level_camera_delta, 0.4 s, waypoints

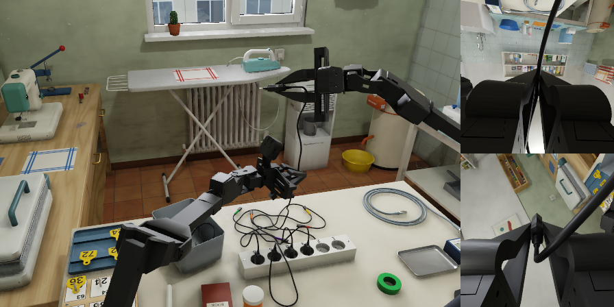R 109 274 789, -92 18 35, 3 91 -42, 13. L 197 534 853, 89 14 43, -43 1 90, 0. Camera 789, 0 48 87, 100 -1 0

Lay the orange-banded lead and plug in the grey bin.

R500500500500500500490 L500500500500500500500
